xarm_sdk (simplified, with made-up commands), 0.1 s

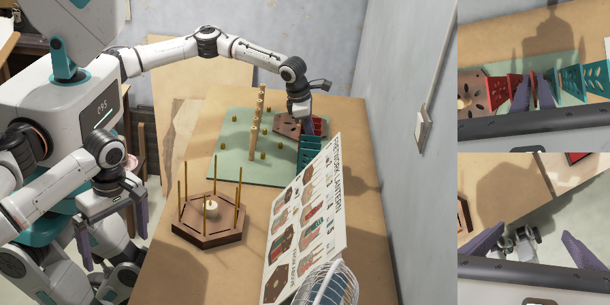R 319 -299 148, 0 0 -100, -50 -87 0, 128. L 664 346 94, 33 9 -94, 12 -99 -5, 15. Base. Camera 735 -1008 948, -20 80 -56, 96 27 4
right.set_servo_cartesian([318.6, -298.9, 147.7, -179.9, -0.1, -29.9])
right.set_gripper_position(850)
left.set_servo_cartesian([663.6, 345.8, 93.7, -176.7, -20.1, 6.0])
left.set_gripper_position(101)
base.move(0.0, 0.0, 0.0)

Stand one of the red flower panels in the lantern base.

right.set_servo_cartesian([318.6, -298.9, 147.5, -179.9, -0.1, -29.9])
left.set_servo_cartesian([663.7, 346.0, 76.7, -176.8, -20.1, 6.0])
